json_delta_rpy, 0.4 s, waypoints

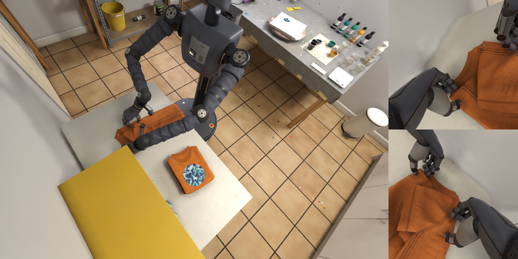R 575 -76 30, 1 0 -100, 97 -23 1, 37, tips 15 20 125, 21 72 125, 4 73 125, -13 72 122, -27 75 109. L 710 53 16, -1 2 -100, -71 71 2, 25, tips 15 -27 124, 21 -67 125, 4 -66 125, -12 -67 122, -27 -69 109. Base. Camera 812 458 1040, -42 -21 -89, -65 75 13

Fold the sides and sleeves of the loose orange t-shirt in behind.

{"right": {"position": {"x": 10.3, "y": -4.2, "z": 30.0}, "rotation": {"roll": 0.0, "pitch": -0.1, "yaw": 6.8}, "grip": 0.26, "thumb": {"thumb_x": 0.5, "thumb_y": 10.1, "thumb_z": -1.4}, "index": {"index_x": 0.1, "index_y": -6.8, "index_z": -0.5}, "middle": {"middle_x": 0.0, "middle_y": -5.3, "middle_z": 0.6}, "ring": {"ring_x": 0.0, "ring_y": -8.2, "ring_z": 0.0}, "little": {"little_x": -0.1, "little_y": -9.3, "little_z": 0.0}}, "left": {"position": {"x": -0.2, "y": 0.6, "z": -1.5}, "rotation": {"roll": -0.7, "pitch": -0.3, "yaw": 0.0}, "thumb": {"thumb_x": -1.0, "thumb_y": 0.0, "thumb_z": 1.0}, "index": {"index_x": 1.0, "index_y": 0.0, "index_z": 1.0}, "middle": {"middle_x": 0.0, "middle_y": -0.2, "middle_z": 0.1}, "ring": {"ring_x": 0.0, "ring_y": 0.1, "ring_z": 0.0}, "little": {"little_x": 0.1, "little_y": 0.1, "little_z": 0.0}}, "base": {"forward": 0.0, "left": 0.0, "turn_left": -0.1}}
